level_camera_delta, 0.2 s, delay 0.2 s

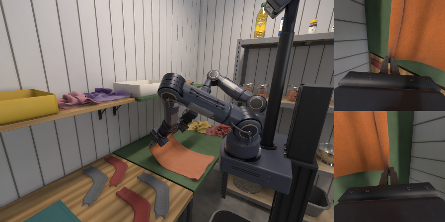R 53 471 1115, -52 77 36, -63 -64 44, 5. L -93 472 907, -52 77 37, 63 64 -44, 5. Base. Camera 585, 0 27 96, 100 -1 0

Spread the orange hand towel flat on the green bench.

R464548526500500499501 L463548526499500498501 B500500500
